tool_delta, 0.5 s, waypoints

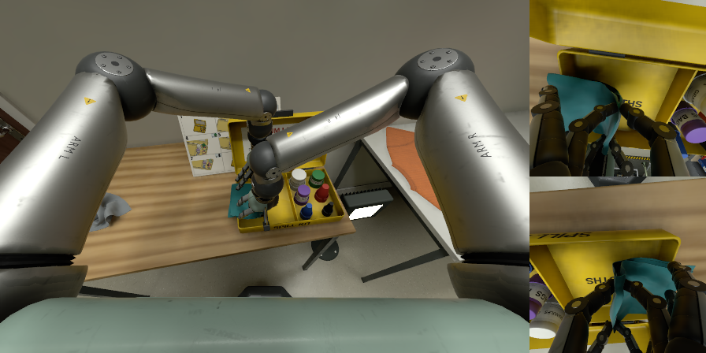R -11 562 299, -7 97 24, -98 -3 -18, 0, tips 0 -9 146, 23 77 145, 0 9 148, -23 78 145. L -15 549 405, 0 99 -15, 98 2 17, 1, tips 0 12 144, 23 -89 140, 0 -6 146, -23 -89 140. Base. Head 0 52. Camera 641, 0 79 61, 100 0 0

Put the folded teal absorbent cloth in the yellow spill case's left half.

R509448542501500502499t500517492i500500500m500476488r500500500 L509554548500500501499t500489495i500500500m500518491r500501501 B500500500
